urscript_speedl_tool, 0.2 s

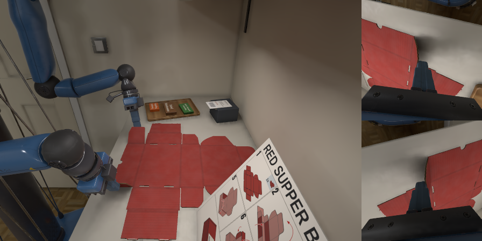R -197 456 395, 18 92 36, 1 -37 93, 0. L -192 456 731, 17 92 -36, 1 37 93, 0. Base. Camera 518, 0 51 86, 100 1 0

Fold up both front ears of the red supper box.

speedl(in_tool([-0.001, 0.068, -0.007, -0.37, 0.00, 0.07]), a=5) # right
rq_move(255) # right
speedl(in_tool([0.000, -0.069, -0.004, 0.38, 0.00, -0.07]), a=5) # left
rq_move(255) # left
set_base([0.000, 0.000, 0.00])
